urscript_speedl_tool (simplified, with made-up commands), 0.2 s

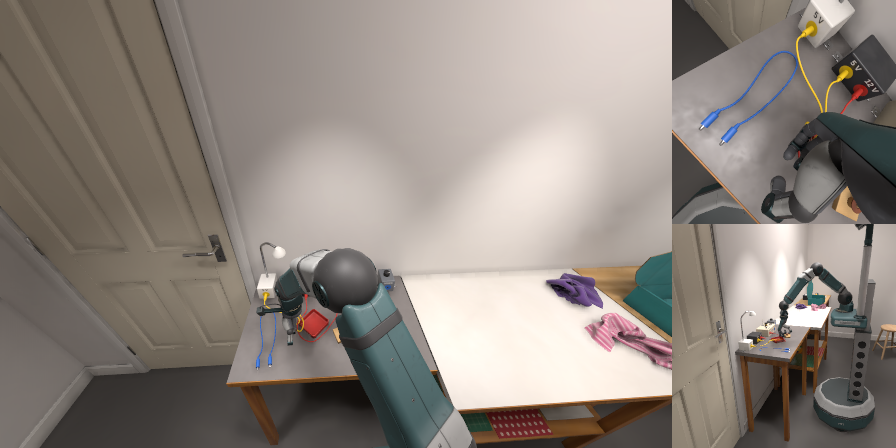R -151 743 419, 9 81 -58, -14 59 80, 15, tips 17 25 106, 17 67 108, 6 43 74. Base. Camera 827, 0 54 84, 100 0 0

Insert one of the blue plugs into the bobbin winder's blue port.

speedl(in_tool([0.068, 0.002, 0.020, 0.38, 0.51, 1.23]), a=5)
rq_move(219)
set_thumb([0.005, 0.042, -0.001])
set_index([0.006, -0.011, -0.002])
set_middle([0.003, 0.000, 0.007])
set_base([0.000, 0.000, 0.00])
